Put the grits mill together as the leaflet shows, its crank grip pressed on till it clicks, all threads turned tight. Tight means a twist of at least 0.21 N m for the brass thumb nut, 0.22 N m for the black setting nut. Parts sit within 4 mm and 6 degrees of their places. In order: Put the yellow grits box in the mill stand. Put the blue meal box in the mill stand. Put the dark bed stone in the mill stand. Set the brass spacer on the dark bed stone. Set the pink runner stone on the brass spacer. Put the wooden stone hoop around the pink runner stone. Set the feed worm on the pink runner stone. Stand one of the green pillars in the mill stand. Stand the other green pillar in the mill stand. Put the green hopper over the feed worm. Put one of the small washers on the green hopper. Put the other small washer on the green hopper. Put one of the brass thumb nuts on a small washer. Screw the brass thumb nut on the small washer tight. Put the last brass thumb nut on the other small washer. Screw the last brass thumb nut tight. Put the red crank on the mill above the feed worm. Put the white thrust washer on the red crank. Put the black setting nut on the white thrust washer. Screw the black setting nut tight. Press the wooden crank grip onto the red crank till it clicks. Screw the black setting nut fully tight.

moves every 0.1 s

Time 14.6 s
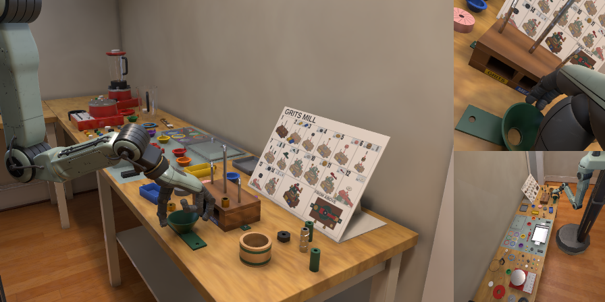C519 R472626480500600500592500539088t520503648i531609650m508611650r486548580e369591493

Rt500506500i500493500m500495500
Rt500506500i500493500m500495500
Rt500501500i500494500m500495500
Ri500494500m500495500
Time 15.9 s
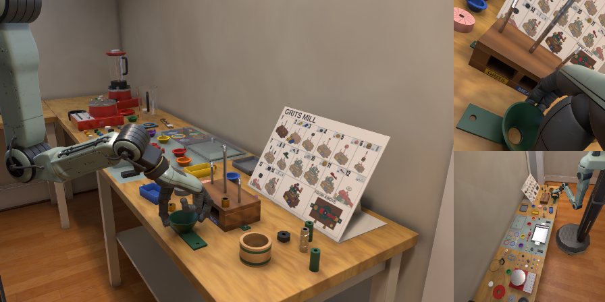C519 R472626480500600500592501539072t520509649i531600650m508599650r486549576e369591493

Rt500514500i500492500m500492499r500500497
Rr500500497
Rr500501497
R500499499m500493499r500501497
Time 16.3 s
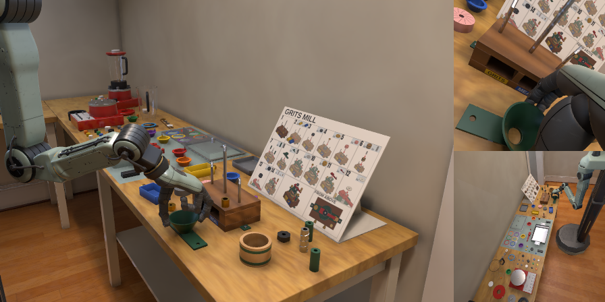C519 R472626480499600500592501539071t519509649i531599650m508599650r486549572e369591493

R503493494
R508487486t501514499r500501497
R517490474
R523496464
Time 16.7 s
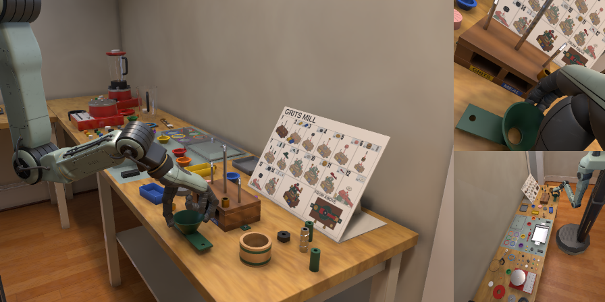C519 R477623471500600500592500539071t520509648i531599650m508599650r486550569e375591490

R525498461r500501498
R522499465
R516502474
R510505484
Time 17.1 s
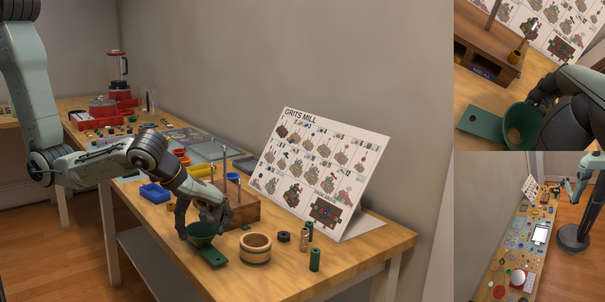C519 R486623458499600500592501539071t520509648i531599650m508599650r486551567e388589483

R504507493
R501507498
hold
hold
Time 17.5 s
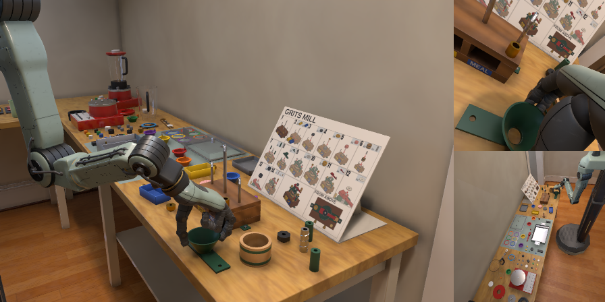C519 R486626457499600500592500539071t520509648i531599650m508599650r486551567e389589482

hold
R500500500t501510500i499494499m500495499
Rt500503500i500498500m500498500
Rt500499500i500501500m500501500
hold
Ri500501500m500501500
Rt500499500i500501500m500501500
Rt500498500i500503500m500503500
Rt500494500i500508500m500508500r500499503
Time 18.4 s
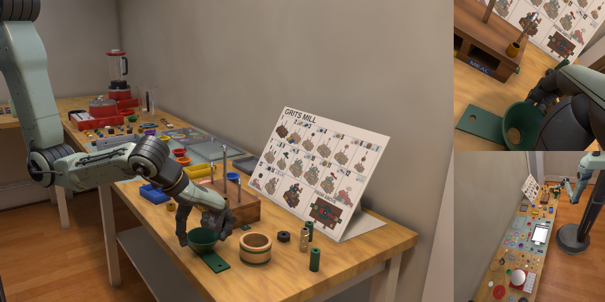C519 R486626457500600500592500539077t519506648i531602650m508601650r486551567e389589482

Rt500492500i500510500m500511500r500497507
Rt500493500i500509500m500510500r500498509
Rt500497500
Rr500500505
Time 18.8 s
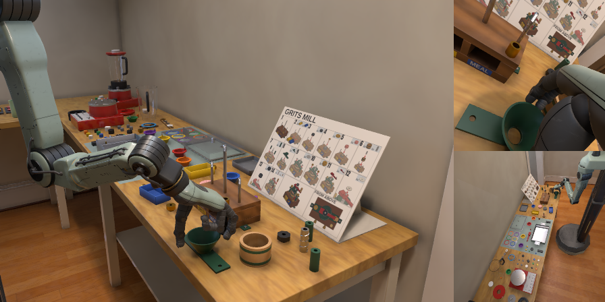C519 R486626457500600500592500539096t519498648i531613650m508613650r486549576e389589482

hold
hold
R500498501t500501500r500500501
R499489502500499500500
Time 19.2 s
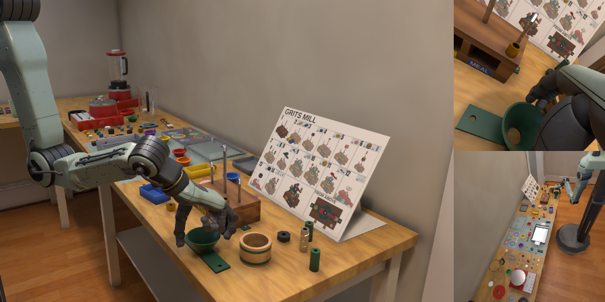C519 R486626457500600500592500539096t519498648i531613650m508613650r486549579e389589482

R496480506500497500500t500504500i499499500m500498500
R486481520500492500500t500507500i499496500m500495500
R476488535500486500500t500509500i500492500m500492500
R471492542500482500500i500490500m500490500
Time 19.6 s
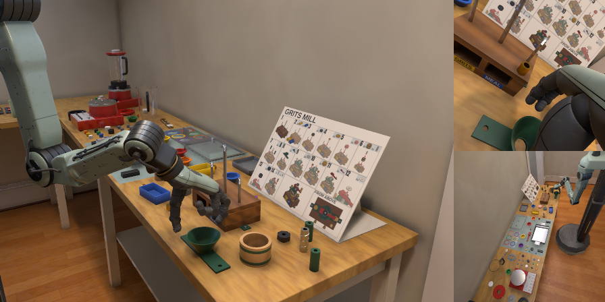C519 R481618465500600499587500549085t519505648i531609650m508608650r486549579e386590484

R471492544501481500500t500506500i500491500m500495500
R474493545501481501500t500505500i500496500m500495500
R477494547501481501500t500502501i500501500m500499500
R481495549501481501500t500506501i500498500m500496500r500500499
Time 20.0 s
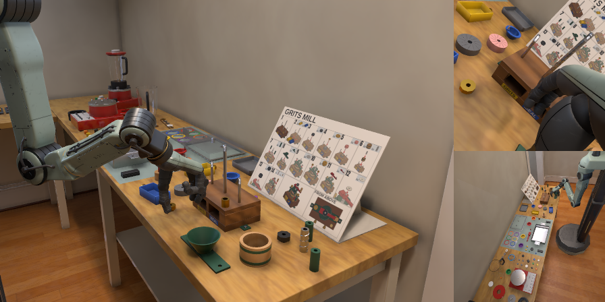C519 R469615484501600499570500572071t520511649i531601650m508601650r486549579e378591489

R485496551501481501500t500500501i500501500m500499500r501500500
R491497552501481500500t500504500i500498500m500498500
R495498552501481500500t500499499m499500500r500500501
R498498553501481501500t500502500i500498500m500498500r499500500
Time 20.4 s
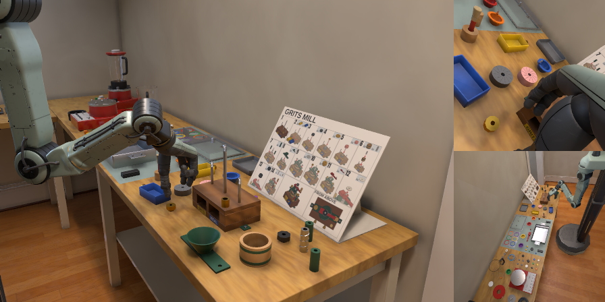C519 R464613507501600499546501589067t520514649i531600650m508600650r487549579e377591490

R501498554502481501500t500498500i500499500m500501500
R502498554502482500500t500499500m500501500
R503499554501482500500m500501500
R505499553501481500500
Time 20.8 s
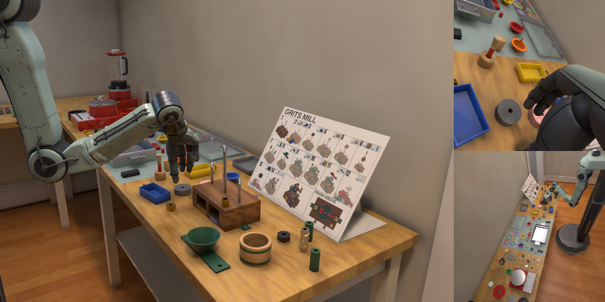C519 R465613530500600499520501598068t520513649i531599650m508600650r486549579e386590492

R508500552502481500500
R512501552502481500500
R515501551501481500500
R518502549501482500500
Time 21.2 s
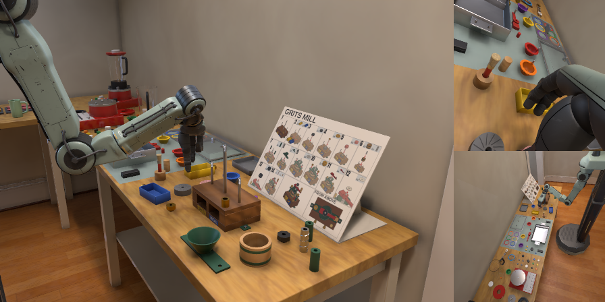C519 R469613552500600499491501600068t520513649i531599650m508600650r486549579e401587499

R521503547501482500500
R523503545501482500500
R525503542501483500500
R525504537501485500500
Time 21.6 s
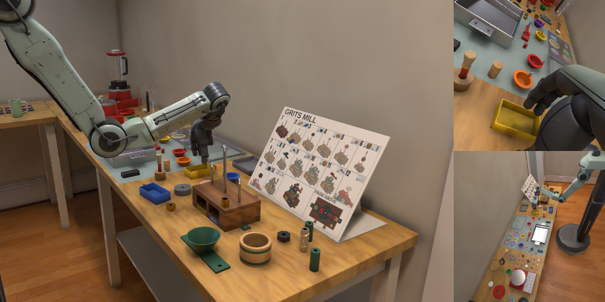C519 R479615572499600499465500594068t520513649i531599650m508600650r486549579e419578511

R523503532501487499500
R518502525501490499500
R513502518501493499500
R508501510501496499500
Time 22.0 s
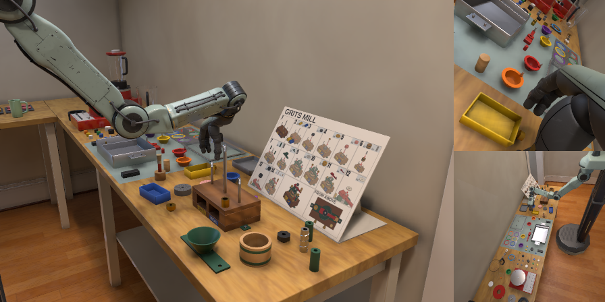C519 R486616583500600500450500587068t520513649i531599650m508600650r486549579e431568520

hold
hold
R495508501500499500500
R490516503500498500500
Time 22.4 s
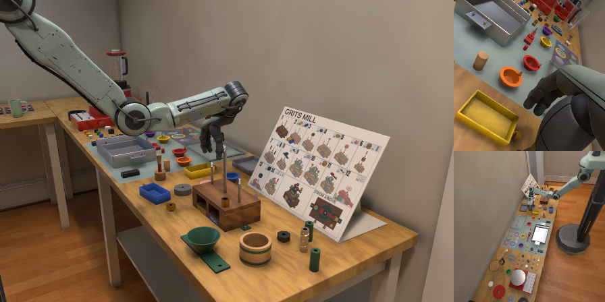C519 R487617584500600500449500586068t520513649i531599650m508600650r486549579e431567521

R487521504500498500500
R488521504501498500500
R492519503
R495518502500499500500
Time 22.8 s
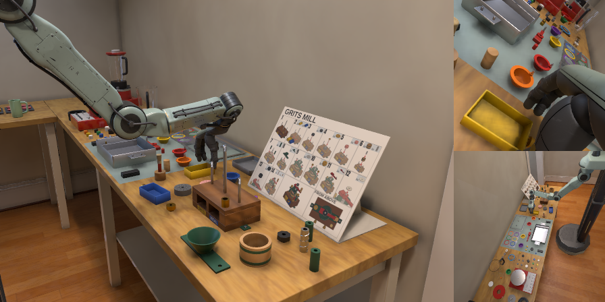C519 R482626586500600501446499584068t520513649i531599650m508600650r486549579e428570521

R498515501
R500513500
R500507500
hold
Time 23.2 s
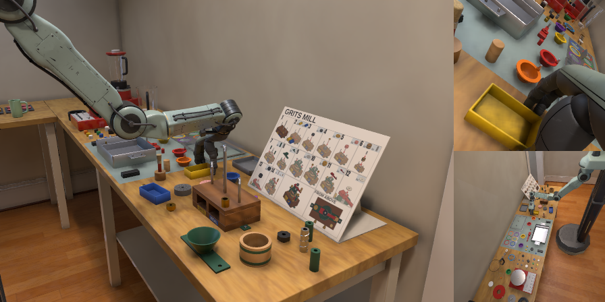C519 R481632586500600500446499584068t520513649i531599650m508600650r486549579e428570521

hold
R500500499t500501500i500499500m500498500
Rt500505500i500495500m500495500
R500500500m500495500
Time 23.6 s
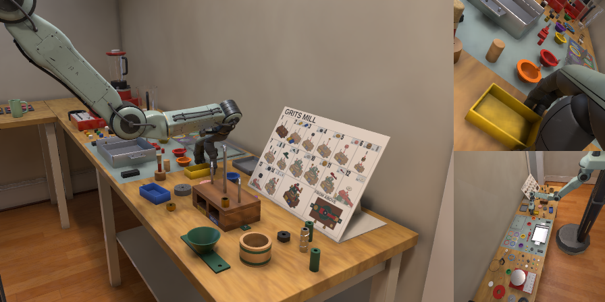C519 R481632586500600500446499584062t520515649i531596650m508597650r486549579e427570521

Rt500504500i500495500m500495500
Rt500504500i500495500m500495500
Rt500504500i500495500m500495500
Rt500504500i500495500m500495500
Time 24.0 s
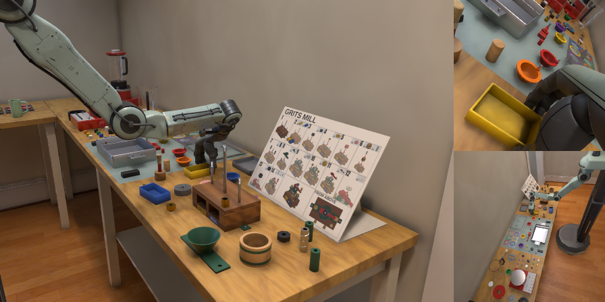C519 R481632586500600500446499584053t520518649i531591650m508591650r486549579e427570521

Rt500501500i500499500m500499500
Rt500508499i500497499m500497499r501500499
Rt501515498i499494499m500495498r501500496
Rt501519497i499491499m500492498
Ri499491499r500500496
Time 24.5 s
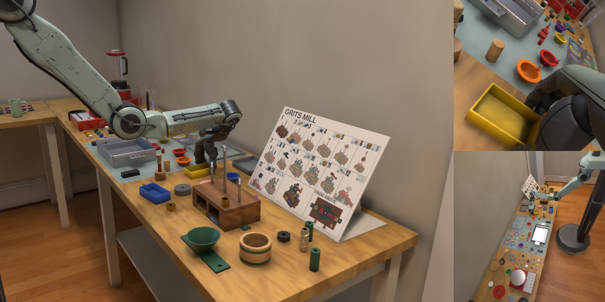C519 R481632586500600500446500584051t520520649i530590650m508591650r487549576e427570521

Rt501519497i499489498m500490498r500500497
Rr500500497
Rr500501497
R500498500
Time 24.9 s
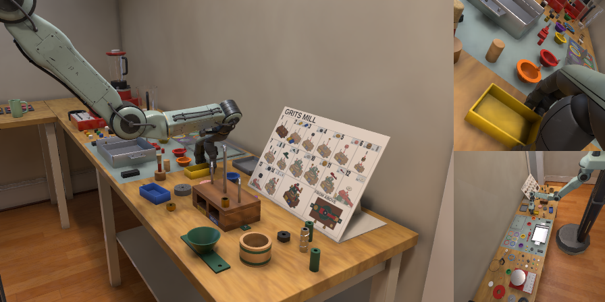C519 R481632586500600500446499584051t519520649i530590650m508590650r487549572e427570521

R498489501500501500500r500501497
R495479503500502500500
R486474508500506500500r500501497
R475474512500511500500
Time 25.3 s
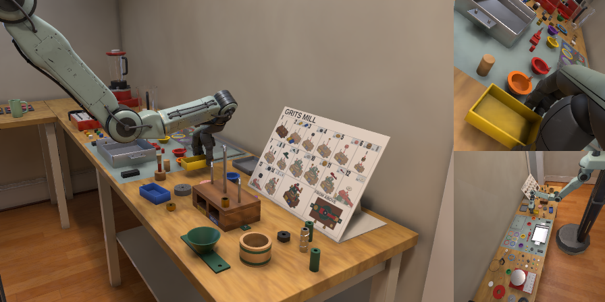C519 R477623588500600501452500588051t519520649i530590650m508590650r487550568e424572520

R467474516500514500500
R464472519500516500500r499501499
R462472519500517501500
R462472519500518501500
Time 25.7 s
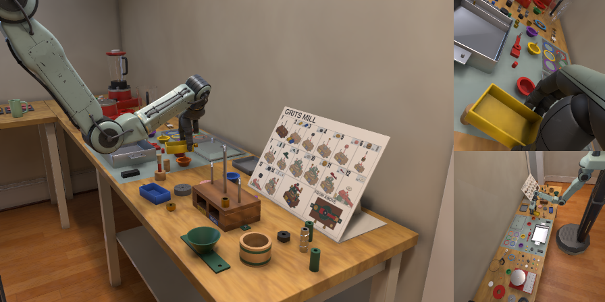C519 R461610596500600500475500597051t519520649i530590650m508590650r486552567e410580518

R462472520500518501500
R461472520500517501500
R461473520500517500500
R461474520500517500500
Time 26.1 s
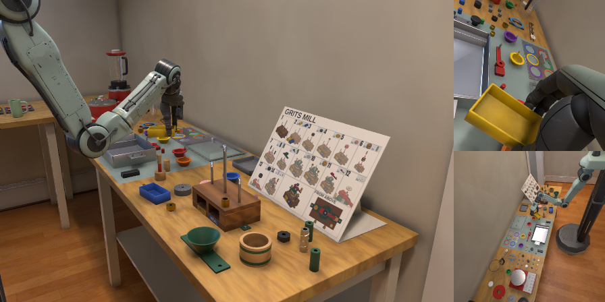C519 R444598605501600500502500600051t519520649i530590650m508590650r486552567e399583519

R460474521500517501500
R460475521500517501500
R460476521500517500500
R459476521500518500500
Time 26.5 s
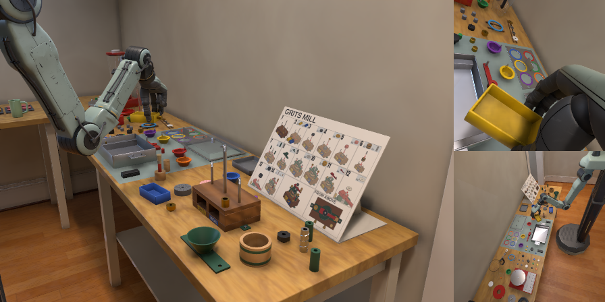C519 R426587614501600500528500596051t519520649i530590650m508590650r486552567e392584523

R458477521500517501500
R458478522500517501500
R459478522500517500500
R460479521500516500500
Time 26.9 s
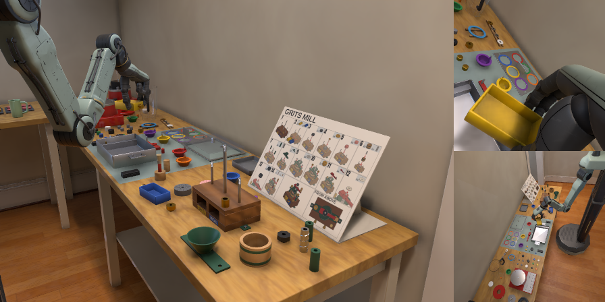C519 R408578623500600500552500585051t519520649i530590650m508590650r486552567e384581533

R464481518500515501500
R469483516500513501500
R476487512500509500500
R483491509500506500500
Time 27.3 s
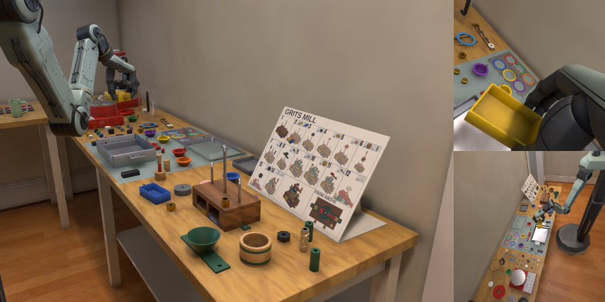C519 R395571629500600500566500575051t519520649i530590650m508590650r486552567e376576544

R491495505500504500500
R497497502
hold
hold
hold
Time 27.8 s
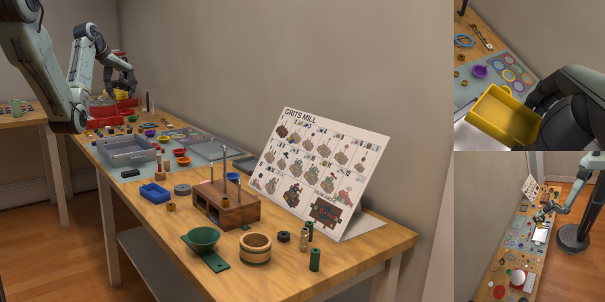C519 R394570630500600500568500573051t519520649i530590650m508590650r486552567e375575546

Rt503519497i500490499m499491498 B500500497
B499500492
B499500486
B498500482
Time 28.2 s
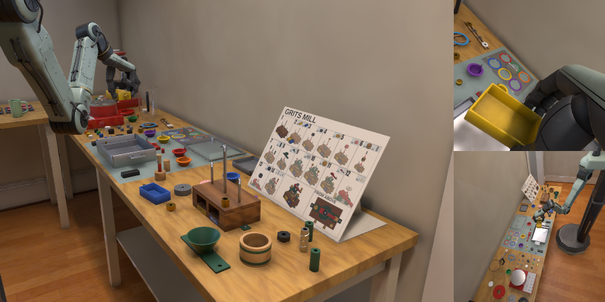C519 R397570629500600500570500571051t521520649i531590650m508590650r486552567e376575545

B498500477
R501500499 B497500473
R501500499500501500500 B497500468
B496500464
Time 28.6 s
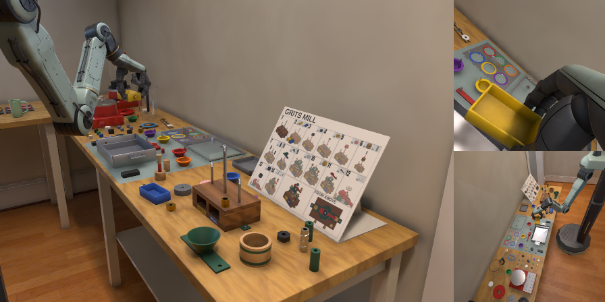C519 R409570624500600500577500564051t521520649i531590650m508590650r486552567e380575543

Rt500519497 B496500460
B496500456
B496500452
B495500449
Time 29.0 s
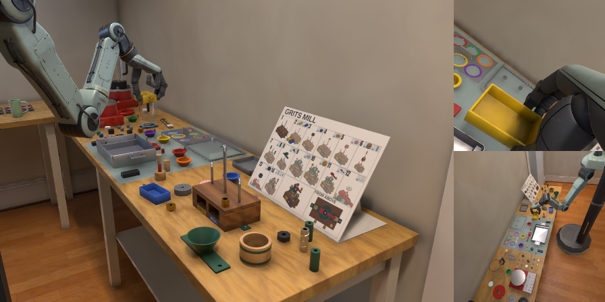C519 R427570614500600500585500553051t520520649i531590650m508590650r486552567e387575538

B494500446
B494500443
R500499499 B494500440
B494500437
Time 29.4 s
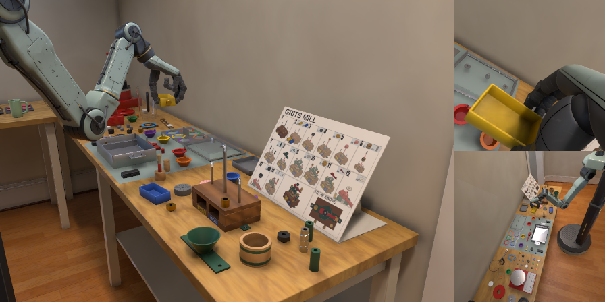C519 R447570598500600500593500537051t520520649i531590650m508590650r486552567e394575531

B494500435
B493500433
B493500432
B493500431
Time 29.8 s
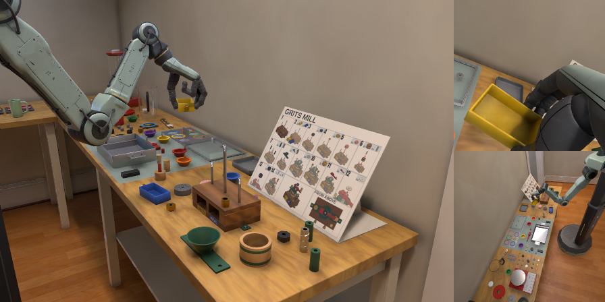C519 R467570575500600500598500517051t520520649i531590650m508590650r486552567e401575521

B493501430
B493501429
B493501429
B493501429
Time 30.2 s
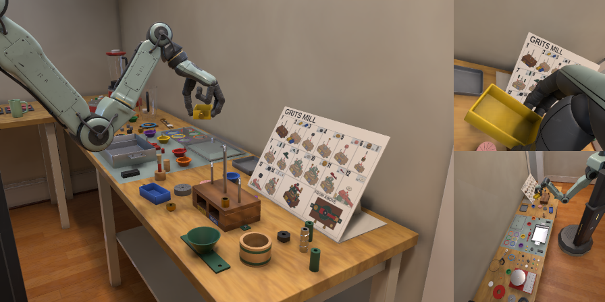C519 R482570548500600500600500496051t520520649i531590650m508590650r486552567e406575509

B493501430
B493501431
B493501433
B493501434
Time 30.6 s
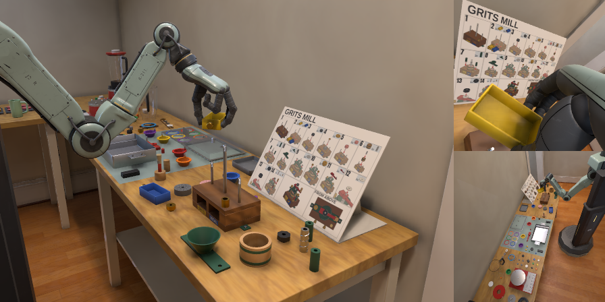C519 R491570519500600500597500475051t520520649i531590650m508590650r486552567e408575496

B494500436
B494500438
B494500440
B494500443
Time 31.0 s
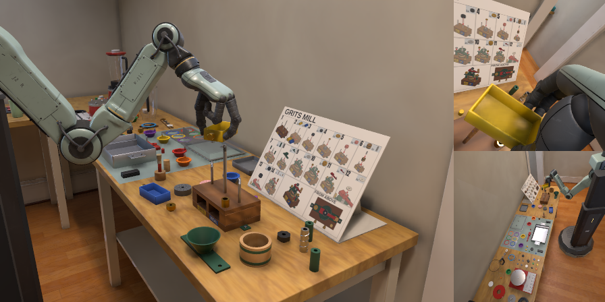C519 R494570491500600500590500457051t520520649i531590650m508590650r486552567e408575485

B495500446
B495500449
B495500453
B496500457
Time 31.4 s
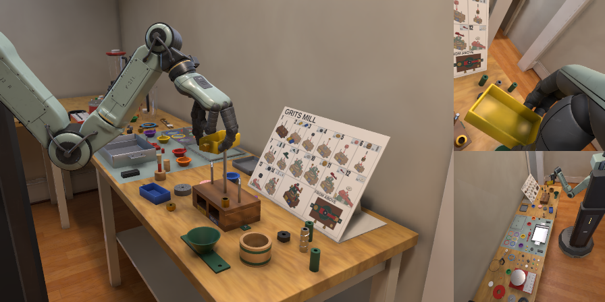C519 R492570470500600500583500444051t520520649i531590650m508590650r486552567e406575476

R500500501 B496500460
B497500464
B497500469
B497500474
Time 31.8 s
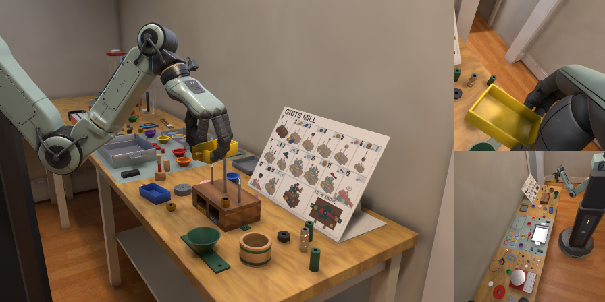C519 R489570455500600500577500436051t520520649i531590650m508590650r486552567e404575470

B498500479
R500499501 B499500483
B499500488
B499500493
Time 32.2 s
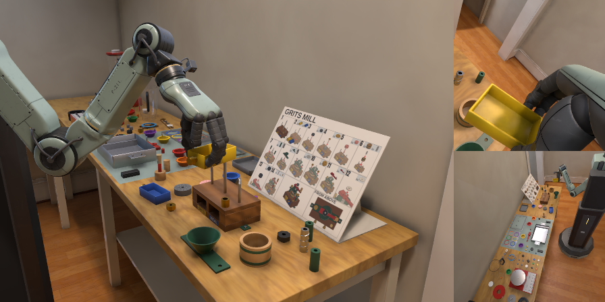C519 R487570448500600500573500432051t520520649i531590650m508590650r486552567e403575467

R500500501 B498500497
B492500499
B482500500
B470500500
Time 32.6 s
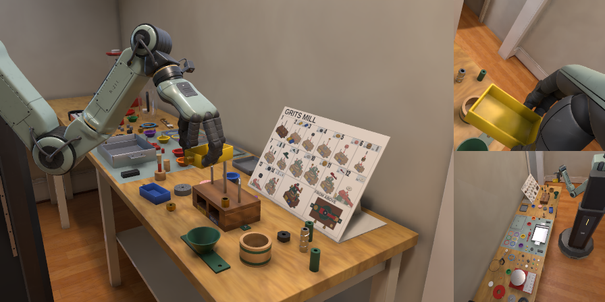C519 R484571452499600500573501432051t520520649i531590650m508590650r486552567e401575470

B459500500
B451500499
B447500499
B445500499
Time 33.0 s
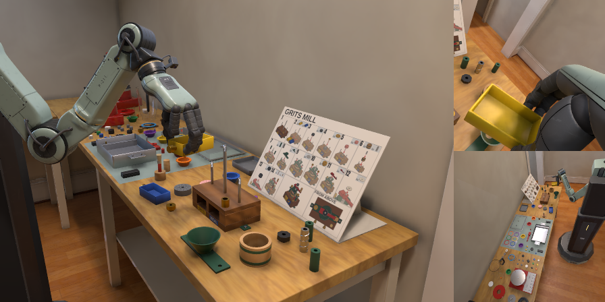C519 R472570471500600500573500432051t520520649i531590650m508590650r486552567e389575486

B446500499
B449500499
B456500499
B465500500
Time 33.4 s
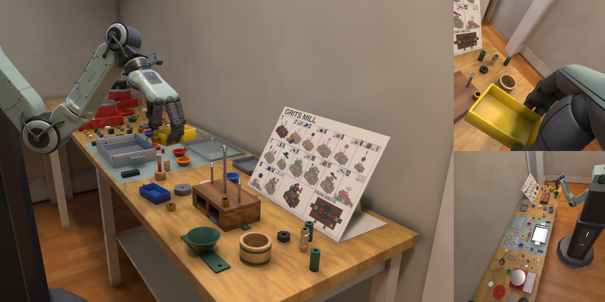C519 R460570488500600500573500432051t520520649i531590650m508590650r486552567e377575505

B477500500
B489500500
hold
hold
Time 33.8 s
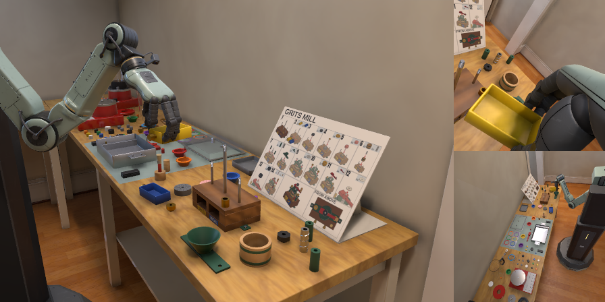C519 R458570491500600500573500432051t520520649i531590650m508590650r486552567e373575510

hold
hold
R499510501501501499500
R501522500
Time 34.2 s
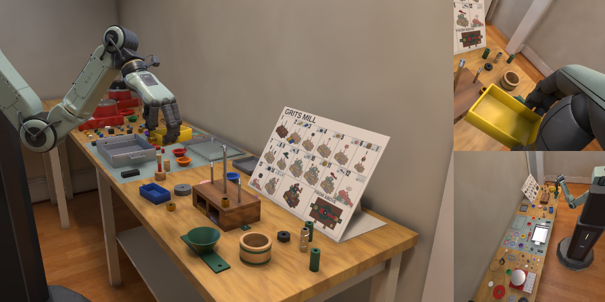C519 R458573491500600501572500431051t520520649i531590650m508590650r486552567e372576510

R502534499502502498500
R502542499503502496500
R501547500503502496500
R501548500503503496500
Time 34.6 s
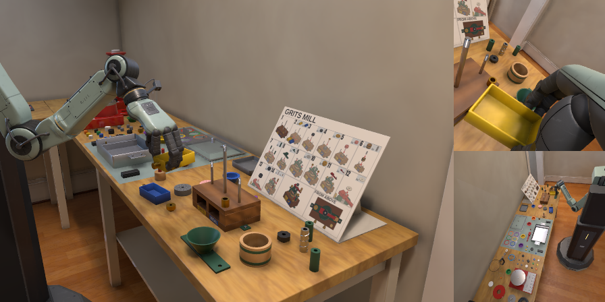C519 R459592492504600505570500429051t520520649i531590650m508590650r486552567e362581510

R501549500503503496500t502519497i498490498m500491498
R501550499503503496500
R502549500503503496500
R502546500503503495500
